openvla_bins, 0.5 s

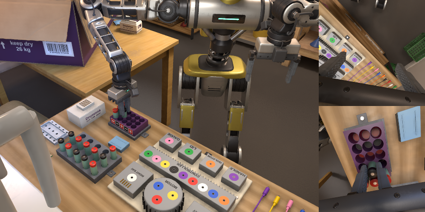R -136 18 1149, 0 79 62, -63 48 -61, 20. L 331 -86 885, -1 79 62, 100 5 -5, 110. Base. Camera 797, 1 -79 -62

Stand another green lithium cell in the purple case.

128 128 128 128 128 128 81 128 128 128 128 128 128 255 128 128 128
